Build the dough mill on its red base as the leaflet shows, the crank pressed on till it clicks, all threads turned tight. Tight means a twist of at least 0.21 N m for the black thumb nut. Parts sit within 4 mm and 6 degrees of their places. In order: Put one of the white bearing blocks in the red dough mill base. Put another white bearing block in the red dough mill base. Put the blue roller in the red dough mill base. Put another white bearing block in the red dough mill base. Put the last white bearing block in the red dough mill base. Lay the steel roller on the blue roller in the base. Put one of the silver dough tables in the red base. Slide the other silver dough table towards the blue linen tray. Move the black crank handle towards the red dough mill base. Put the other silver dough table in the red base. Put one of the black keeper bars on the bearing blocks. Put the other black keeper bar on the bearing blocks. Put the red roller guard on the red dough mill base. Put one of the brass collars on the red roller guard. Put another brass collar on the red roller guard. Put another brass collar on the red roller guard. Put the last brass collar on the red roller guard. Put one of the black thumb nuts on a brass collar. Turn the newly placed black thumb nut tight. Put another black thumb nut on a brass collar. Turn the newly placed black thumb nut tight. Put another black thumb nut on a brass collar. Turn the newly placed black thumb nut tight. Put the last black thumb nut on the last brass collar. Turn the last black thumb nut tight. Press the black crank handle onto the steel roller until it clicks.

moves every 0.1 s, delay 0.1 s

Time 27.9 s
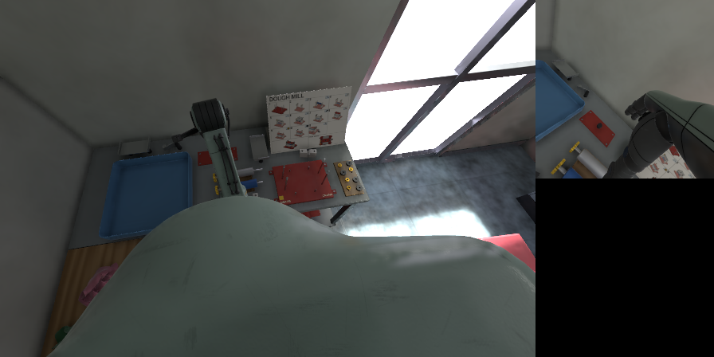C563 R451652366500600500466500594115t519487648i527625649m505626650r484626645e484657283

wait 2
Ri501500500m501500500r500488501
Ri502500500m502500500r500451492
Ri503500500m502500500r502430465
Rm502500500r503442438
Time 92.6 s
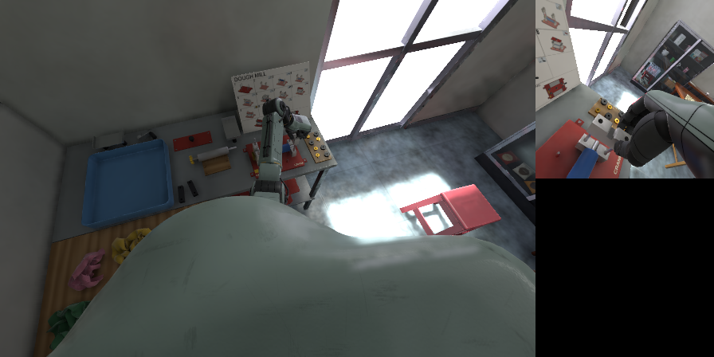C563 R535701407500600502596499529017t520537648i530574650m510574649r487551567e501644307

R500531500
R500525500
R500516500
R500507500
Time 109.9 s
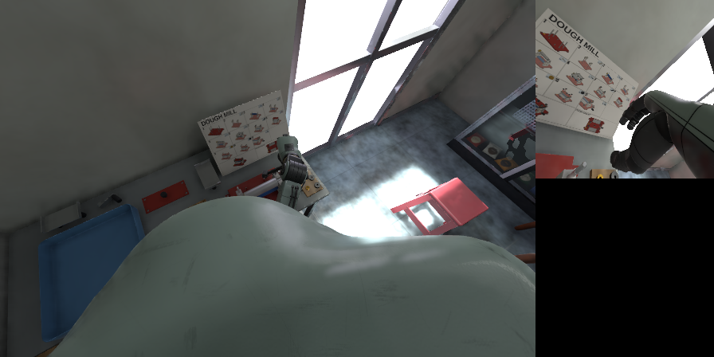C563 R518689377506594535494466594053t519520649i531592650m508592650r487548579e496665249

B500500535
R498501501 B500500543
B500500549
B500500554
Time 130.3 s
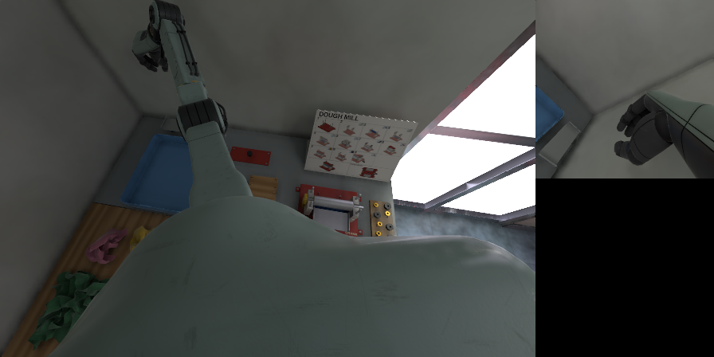C563 R397629435494593536403486519018t519538649i531575650m509575650r487549580e461598335

R500523500e500521500
R500521500e500520500
R500518500e500519500
R500518500e500519500
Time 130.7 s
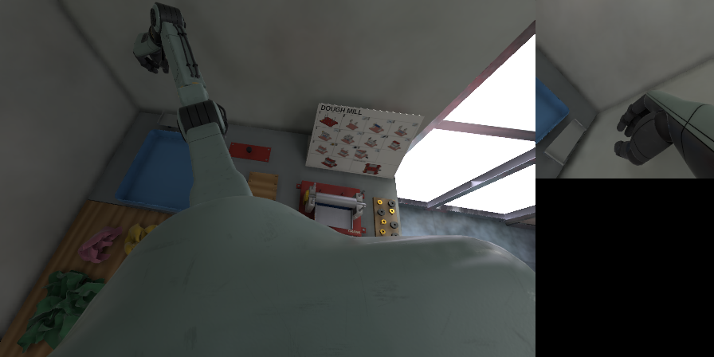C563 R397631435494593536403486519018t519538649i531575650m509575650r487549580e462598335

R500518500e500519501
R500519500e500520500
R500521500e500520500
R500521500e500519500
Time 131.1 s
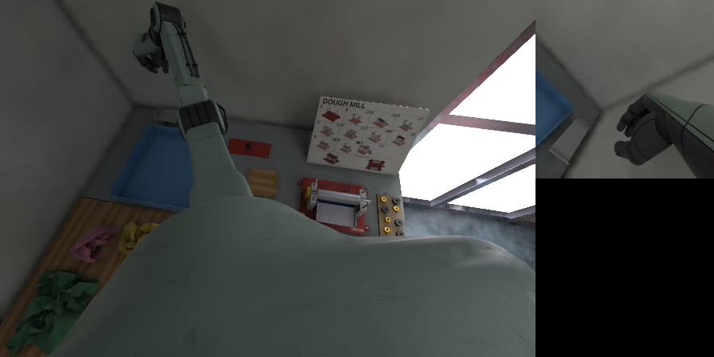C563 R397630435494593536403486519018t519538649i531575650m509575650r487549580e461599335

R500517500e500518500
R500518500e500519500
R500519500e500520500
R500520500e500520500
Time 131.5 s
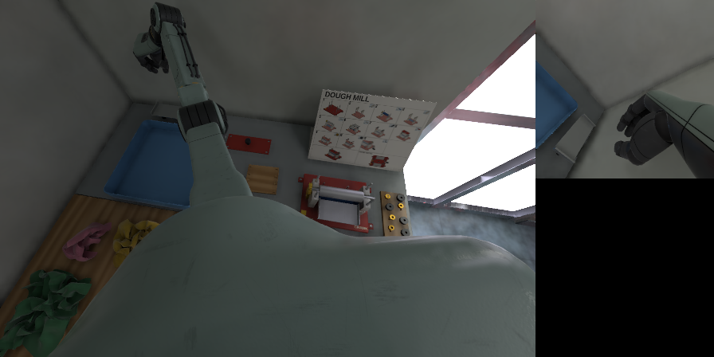C563 R397631435494593536403486519018t519538649i531575650m509575650r487549580e461598335

R500518500e500519500
R500518500e500519500
R500521500e500521500
R500522500e500522500
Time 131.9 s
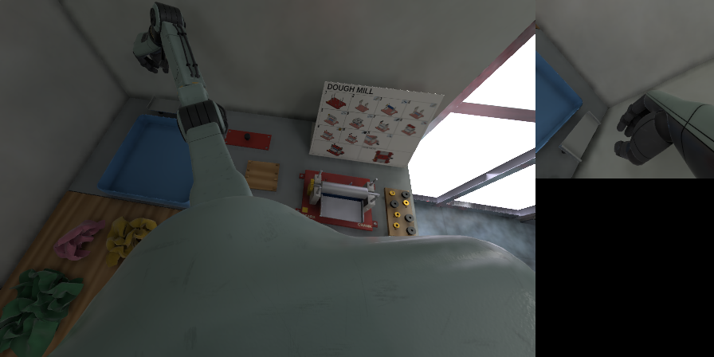C563 R397630435494593536403486519018t519538649i531575650m509575650r487549580e461598335

R500522500e500522500
R500520500e500521500
R500520499e500521500
R500521499e500521500
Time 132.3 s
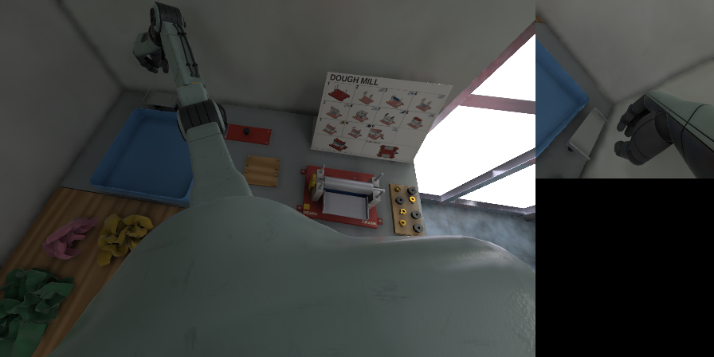C563 R397630435494593536403486519018t519538649i531575650m509575650r487549580e461599335

R500520500e500520500
R500521500e500520500
R500519500e500519500
R500518500e500519500
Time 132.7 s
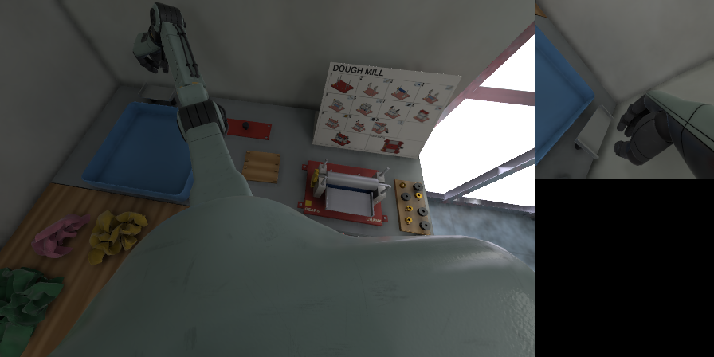C563 R397631435494593536403486519018t519538649i531575650m509575650r487549580e461599335

R500518500e500519501
R501519500e500520500
R500520500e500520500
R500521500e500520500
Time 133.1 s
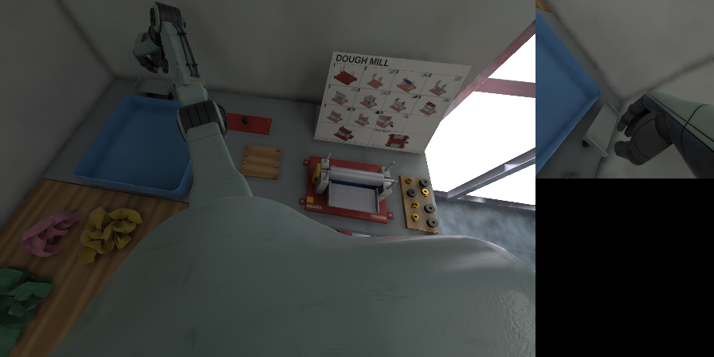C563 R397630435494593536403486519018t519538649i531575650m509575650r487549580e462599335

R500520500e500520500
R500518500e500519500
R500515500e500518501
R500512500e500516501
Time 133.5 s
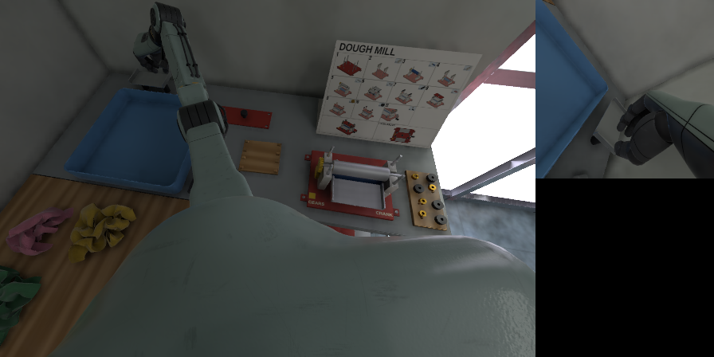C563 R397630435494593536403486519018t519538649i531575650m509575650r487549580e461598335

R500509500e500511500
R500505500
hold
hold
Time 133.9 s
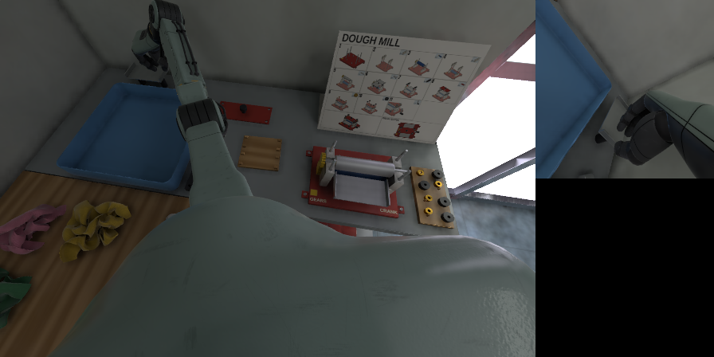C563 R397629436494593536403486519018t519538649i531575650m509575650r487549580e461597335

hold
R500503499500499500500
R500506498
R500511501
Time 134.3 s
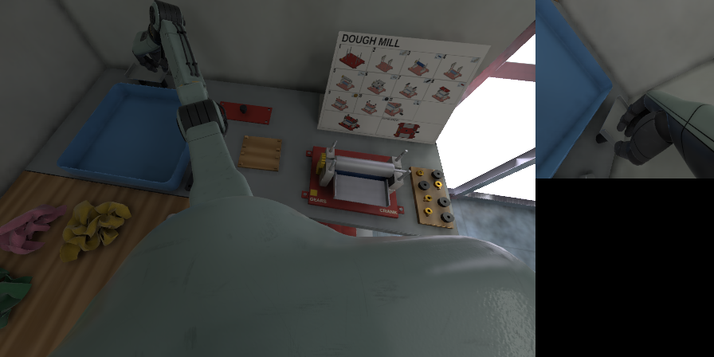C563 R397631435494593536403486519018t519538649i531575650m509575650r487549580e462598335

R499514505
R499513506
R500511504
R500506502
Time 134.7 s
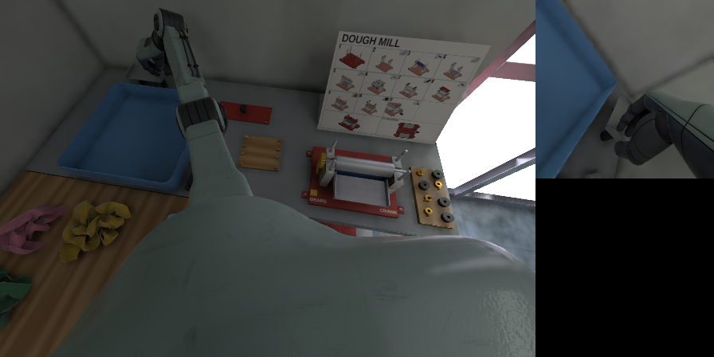C563 R397635437494593536403486518018t519538649i531574650m509575650r487549580e461596336

hold
hold
R501496498
R502489495i500501501
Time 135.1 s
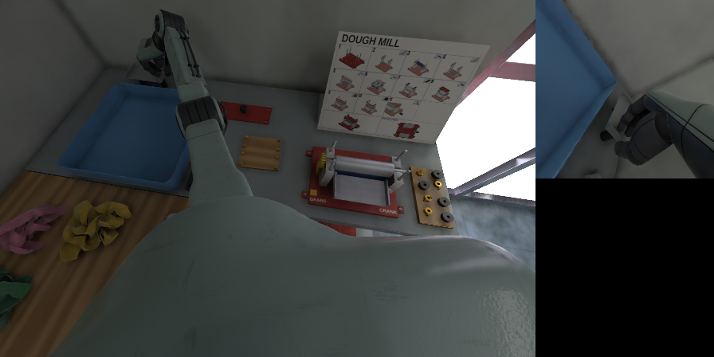C563 R397635437494593536403486518018t519538649i531574650m509575650r487549580e462596336

R501485494
R501486494
R500491496
R500497499
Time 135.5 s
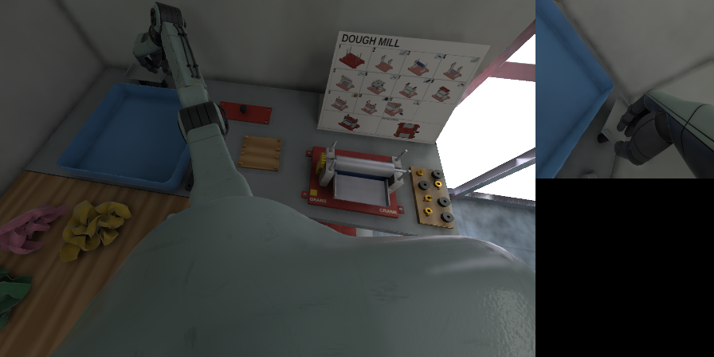C563 R397629435494593536403486519018t519538649i531575650m509575650r487549580e462599335

hold
hold
R499507503
R499515507499500499500
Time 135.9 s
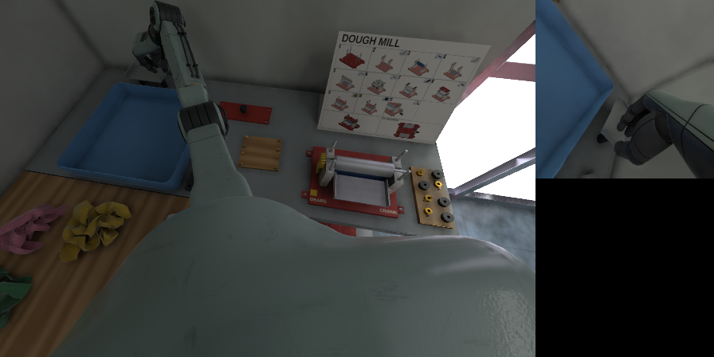C563 R397630435494593536403486519018t519538649i531575650m509575650r487549580e461598335

R499516507
R499512505
R500506502
R501503500
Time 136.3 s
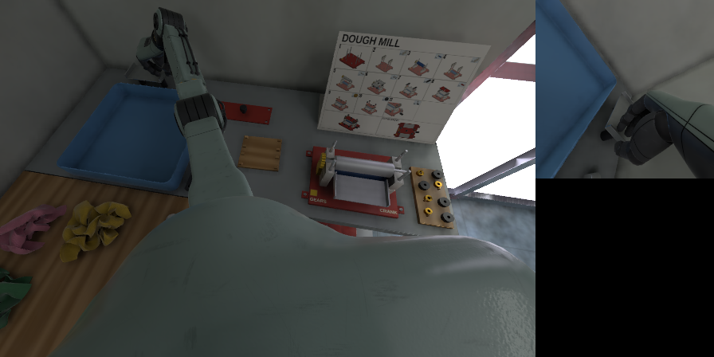C563 R397635437494593535403487519018t519538649i531575650m509575650r487549580e461594337

Ri500500499
R500503500500500500500
R500502500
R501495498
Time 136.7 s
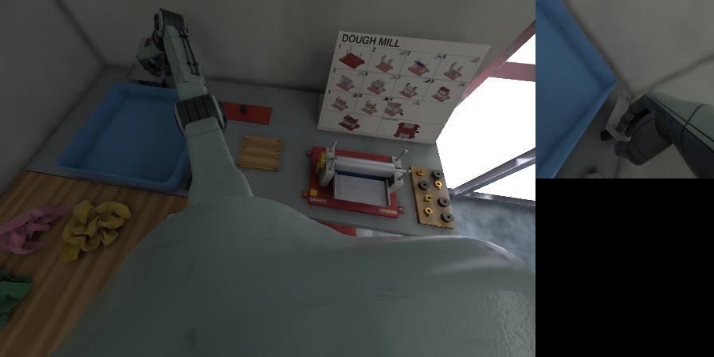C563 R397635437494593535403487519018t519538649i531575649m509575650r487549580e461594336

R502488495
R501484494
R500485494
R500492496
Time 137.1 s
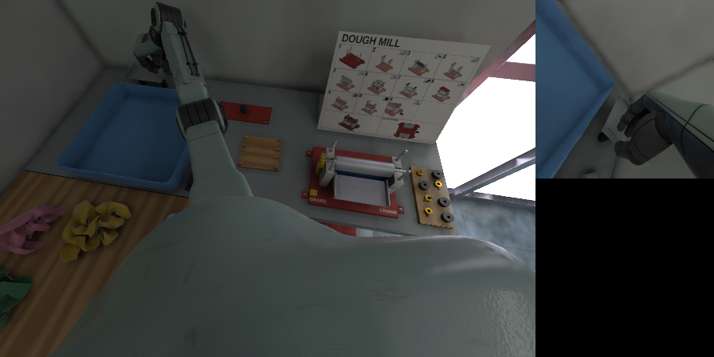C563 R397629435494593536403487519018t519538649i531575649m509575650r487549580e461597335

R500498499
hold
hold
R500502500495502501500
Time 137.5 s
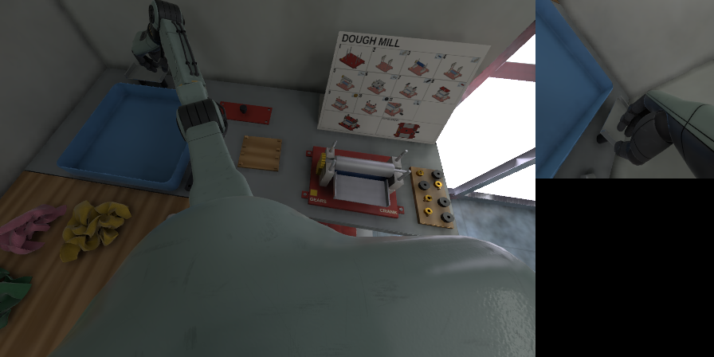C563 R397629435494593535403487519018t519538649i531575649m509575650r487549580e461597335

R499505500491504503500
R499508502492505503500
R499511502494504502500
R499510502497502501500
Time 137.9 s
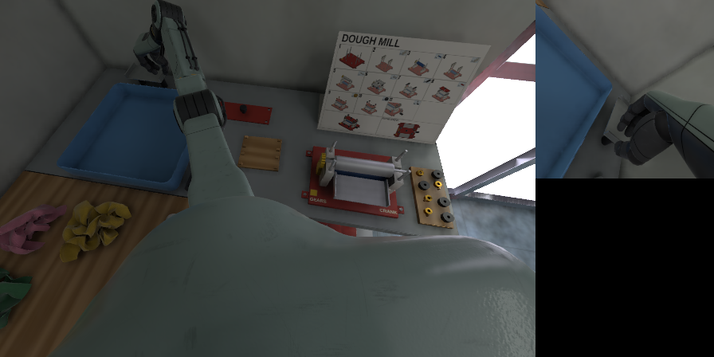C563 R396633435493597524405486527018t519538649i531575649m509575650r487549580e461590338

R500510502
R500506502500500500500
hold
hold
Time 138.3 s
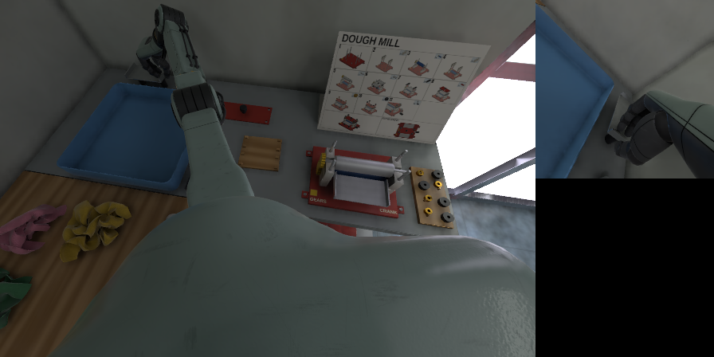C563 R396635435493597523405486527018t519538649i531575649m509575650r487549580e461588338

hold
Rt500501500m500498500
Rt500505500i500497501m500494500
hold
Rt500504500i500496500m500494500
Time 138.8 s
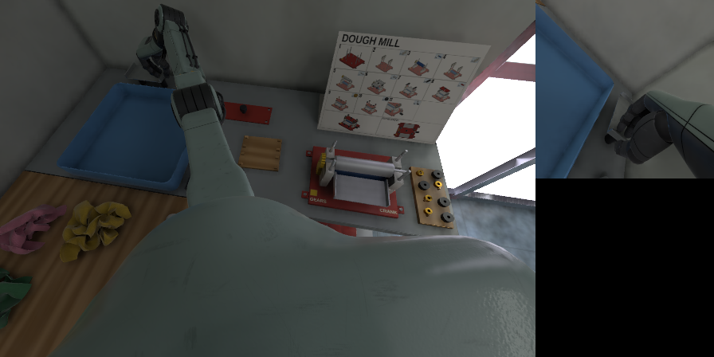C563 R396635435493597524405486527010t519542649i531572650m509570650r487549580e461588338

Rt500504500i500494500m500494500
Rt500504500i500494500m500497500
Rt500504500i500494500m499500499
Rt500501500i500497500m499497499
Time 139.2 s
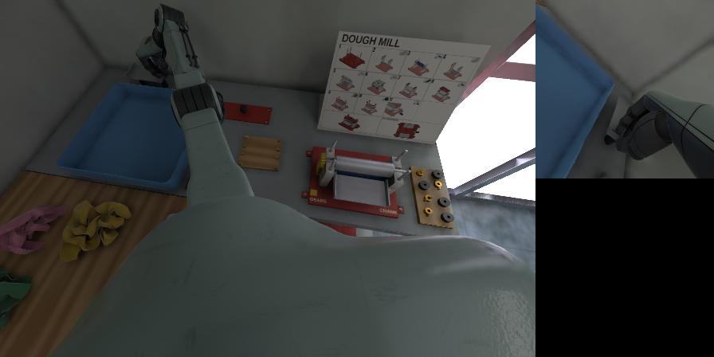C563 R396635435493597524405486527003t519545649i531566651m509567650r487549580e461588338

Rt502515495i499493497m499490496r500500498
Rt504529487i497487494m499483492r500500496
Rt505539479i496482491m498479488
Ri496483492r500500496
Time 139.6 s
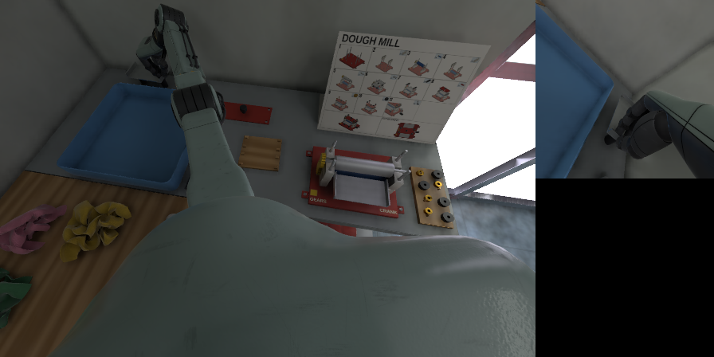C563 R396635435493597524405486527000t520548648i531564649m509565650r487549576e461589338

R500499500t505538480i496482491m497479488r500500497
R500492500r500500497
R500485500r500501497
R500482500
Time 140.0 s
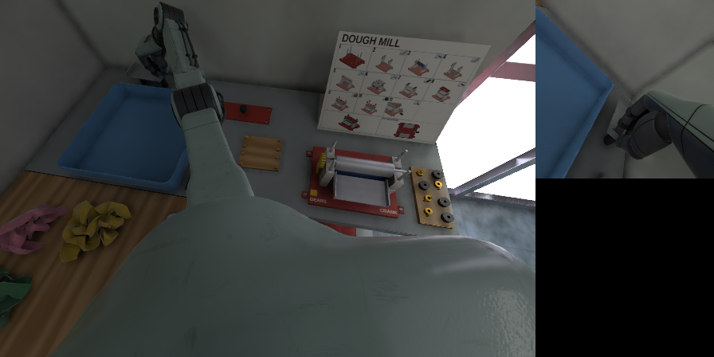C563 R396632435493597524405486527000t520548648i533563649m508564649r487549572e461588338

R500484500i494483492r500501497
R500490500i493481492m499485492r500501497
hold
Rt504537481i494479490r500501498
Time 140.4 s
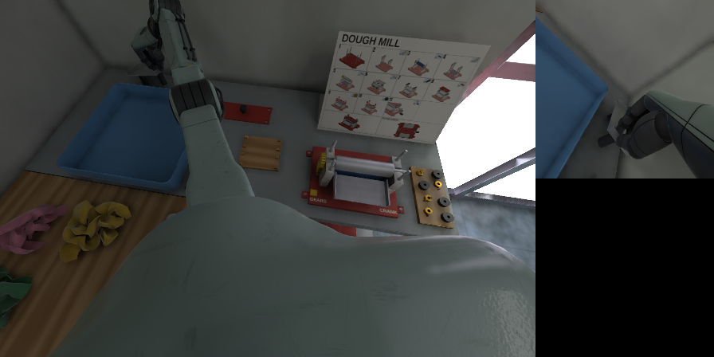C563 R396628435493597524405486527000t521550647i529566650m508561649r487551569e461586339

hold
R500500499
R503502497502500501500
R506504495505500502500
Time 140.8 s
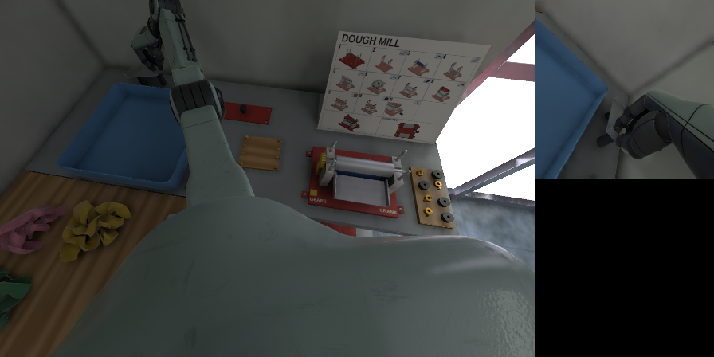C563 R397628435492596525405485527000t521549648i537563649m508562649r487551568e462590338

R508506493506501502500
R509505492507501502500
R511506491509501503500
R513508490510501504500
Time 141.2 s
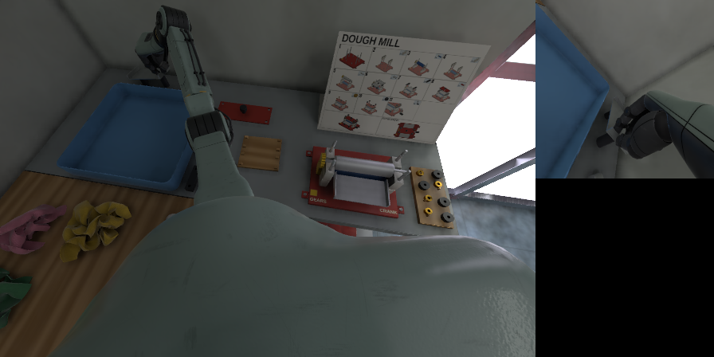C563 R401630432488592537406478526000t521549648i537563649m508562649r487551568e465609331

R514509489511501504500t503537480i489480489
R514509488511501504500
R510510491508501503500
R505510496504501502500
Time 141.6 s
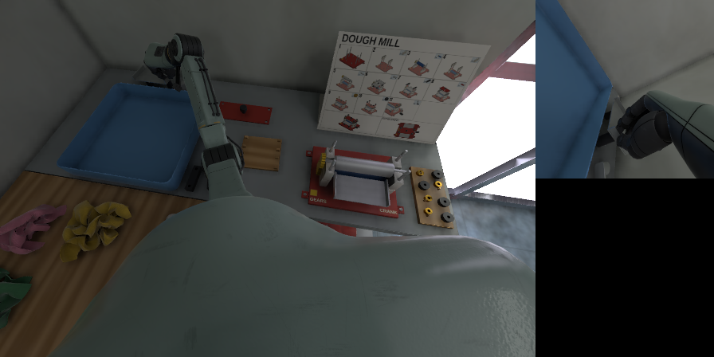C563 R406633428483585551408468523000t520550647i532565650m508562649r487551568e470626321

R502506499
hold
R500501500
hold
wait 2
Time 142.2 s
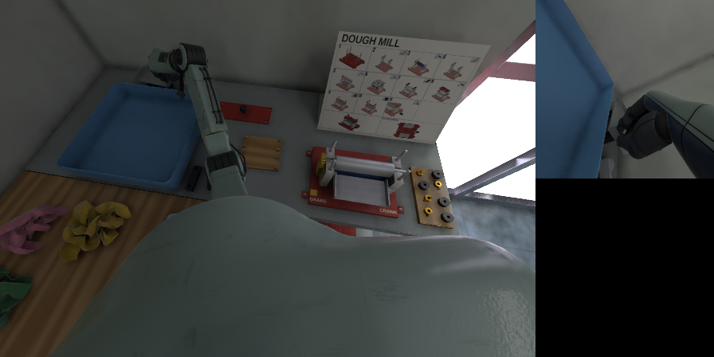C563 R406635428483584552408467523000t520549647i532565650m508562649r487551568e471628320

hold
R499501500
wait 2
Rt503529486i495482492m499487493
Rt501512496i498493498m500495498
Rt499500500i500501500m499500500
R500502500t499500500m499501500
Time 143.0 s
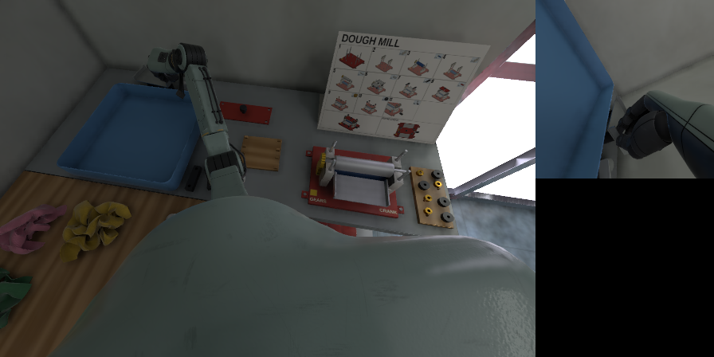C563 R406635428483584552408467523000t520548648i532566650m508562649r487551568e471628320

Rt500500499
Rt500500499i500500499m500502500
Rt500498499i500502499m500504500
Rt500493500i500506499m500510500r500499503
